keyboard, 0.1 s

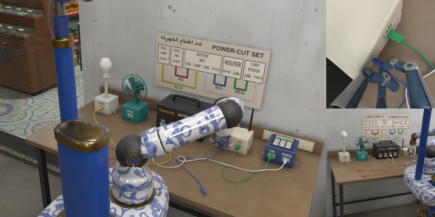R 323 850 1408, 17 93 31, -42 36 -83, 20, tips 0 28 101, 9 9 137, -8 9 137. Base. Camera 894, 2 43 90, 100 -4 0

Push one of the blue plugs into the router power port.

> a1 s2 x15 thumb 0 0 1
